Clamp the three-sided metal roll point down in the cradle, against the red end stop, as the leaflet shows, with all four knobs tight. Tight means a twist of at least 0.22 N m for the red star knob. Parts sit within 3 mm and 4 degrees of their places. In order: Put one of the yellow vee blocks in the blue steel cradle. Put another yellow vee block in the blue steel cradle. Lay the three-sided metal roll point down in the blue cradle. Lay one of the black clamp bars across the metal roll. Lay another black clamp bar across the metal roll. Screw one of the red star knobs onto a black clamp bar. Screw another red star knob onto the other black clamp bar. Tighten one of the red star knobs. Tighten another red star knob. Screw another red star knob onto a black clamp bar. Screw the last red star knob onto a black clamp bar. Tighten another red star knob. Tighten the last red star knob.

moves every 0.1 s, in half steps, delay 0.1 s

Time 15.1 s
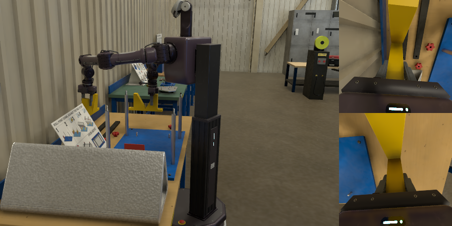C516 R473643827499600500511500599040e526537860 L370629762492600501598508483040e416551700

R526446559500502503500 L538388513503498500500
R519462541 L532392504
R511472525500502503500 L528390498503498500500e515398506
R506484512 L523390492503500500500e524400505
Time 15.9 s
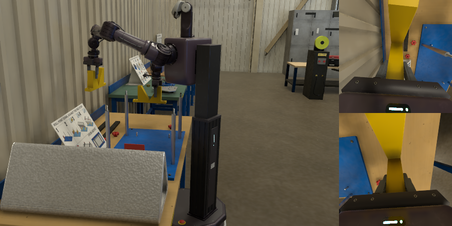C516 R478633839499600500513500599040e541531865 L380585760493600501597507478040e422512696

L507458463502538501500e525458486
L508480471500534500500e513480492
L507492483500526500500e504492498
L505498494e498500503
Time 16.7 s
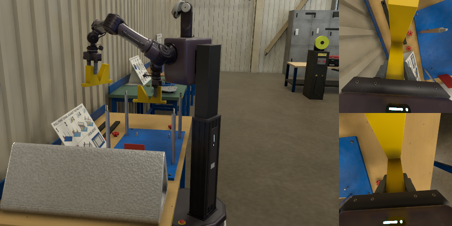C516 R478633839499600500513500599040e541531864 L381578753494600501587506450040e428503690

hold
hold
hold
B496504500
B490511500
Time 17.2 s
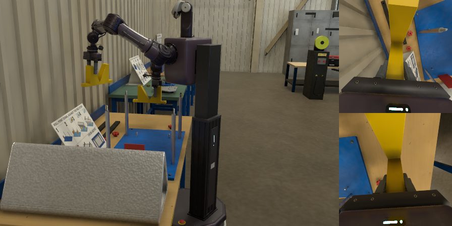C516 R478633839499600500513501599040e541531864 L381578753494600501587506450040e428503689

B482518500
B475525500
B469531500
B464537500
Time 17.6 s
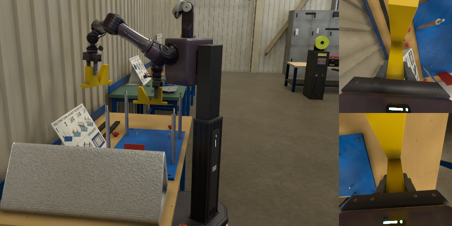C516 R480633827499600500513501599040e543531854 L383578741493600501587506450040e429503679

B460541500
B456544499
B454546499
B454547500
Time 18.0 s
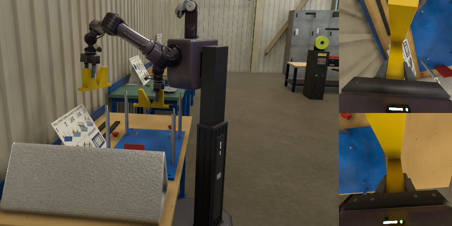C516 R483633801499600500514500599040e546531830 L386578715494600501587506450040e432503655

B454547500
B455545500
B458543500
B461539500
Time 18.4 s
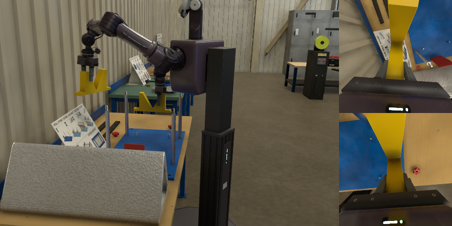C516 R487633772499600500513500599040e550531801 L390578686494600501587506450040e436503626

B466535500
B472529500
B478522500
B484515500
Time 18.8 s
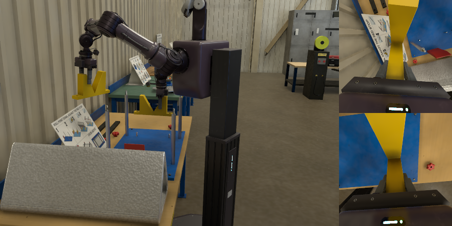C516 R489633752499600500513500599040e552531779 L392578665494600501587506450040e438503605

B492508500
hold
hold
hold
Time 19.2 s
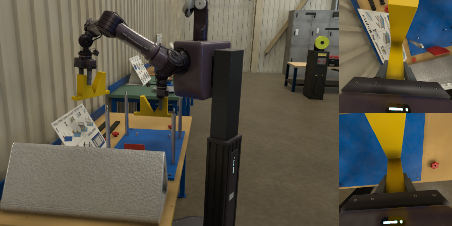C516 R490633748499600500513500599040e553531773 L393578662494600501587506450040e439503599

hold
hold
hold
hold
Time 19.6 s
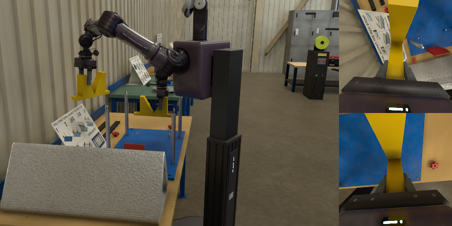C516 R490633748499600500513500599040e553531773 L393578662494600501587506450040e439503599

hold
hold
hold
R502504501 L517496497503504500500
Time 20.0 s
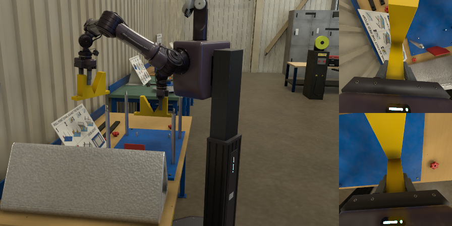C516 R490633748499600500514500599040e553531773 L393578662494600501587506450040e439503599

R499516502 L533500499503508500500
R498534503 L556500504501510498500
R496552502 L580496509501512496500
R500568500 L603492508e518480486
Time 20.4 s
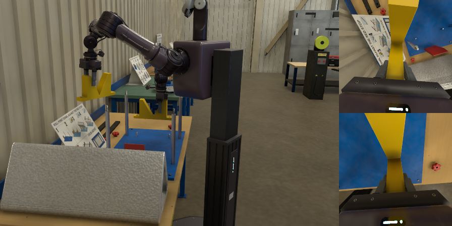C516 R489640749499600500513500599040e551534773 L401580662494600501583506445040e440503596

R504574498 L615490505502502497500e520478483
R505566496500498503500 L621492497502500497500e513492479
R506550495 L617502486502498494500e505506479
R504532495 L605524475502500494500e500518476
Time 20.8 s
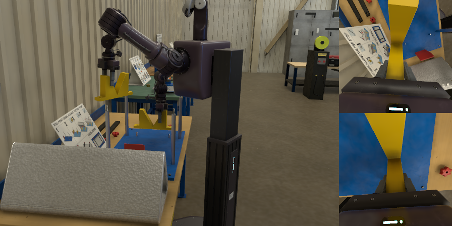C516 R489656749499600500513500599040e546542772 L425579663495600501582505443040e443500590

R501516498 L591548470502508494500e494528478
R500502500 L574570467501520496500e489532485
L559588466501530496500e481544489
L544598470501540496500e475550497
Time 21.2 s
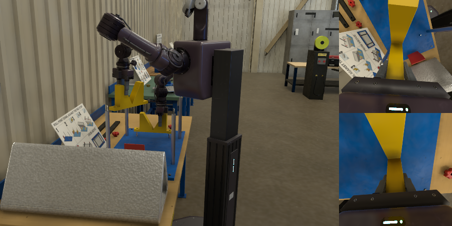C516 R489660748499600500513500599040e545546772 L443593657497600500576502435040e443505584

R501494498 L535604476502550494500e474548508
L526606482504556495500e469562515
L519604487502558497500e467580515
L516600492502556497500e471588516
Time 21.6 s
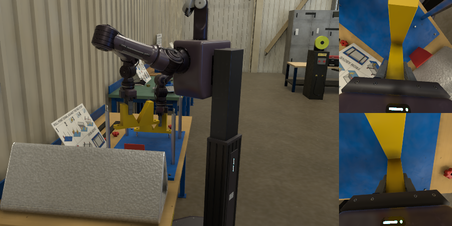C516 R489660748499600500513500599040e545545772 L450617652499600501546501411040e436516585

L514598495502556497500e478588516
L511594498502554497500e485584514
L508590499501550496500e488576516
L507574500502538497500e490552517
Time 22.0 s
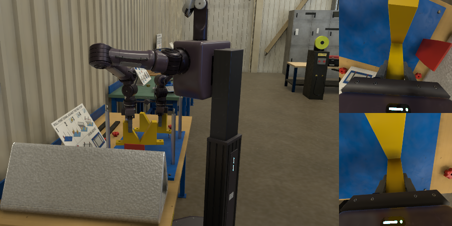C516 R489660748499600500513500599040e545546772 L452640652500600501505501400040e430535589

L507558500502526497500
L506536499501514496500
L504518498
L503504500
